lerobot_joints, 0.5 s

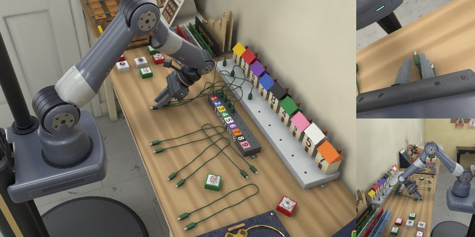R joints -12 57 76 15 90 16, 407 132 881, -70 11 -71, 17 99 -1, 22. Torso joints 511. Base. Camera 117 -913 1848, 24 68 -70, 94 -33 0
{"j1.pos": -12.0, "j2.pos": 56.7, "j3.pos": 76.4, "j4.pos": 14.6, "j5.pos": 89.7, "j6.pos": 16.0, "grip.pos": 20, "t1.pos": 511.1, "forward.pos": 0.0, "left.pos": 0.0, "turn_left.pos": 0.0}

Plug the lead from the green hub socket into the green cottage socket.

{"j1.pos": -12.0, "j2.pos": 58.2, "j3.pos": 76.5, "j4.pos": 15.1, "j5.pos": 89.0, "j6.pos": 15.5, "grip.pos": 20, "t1.pos": 511.0, "forward.pos": 0.0, "left.pos": 0.0, "turn_left.pos": 0.0}
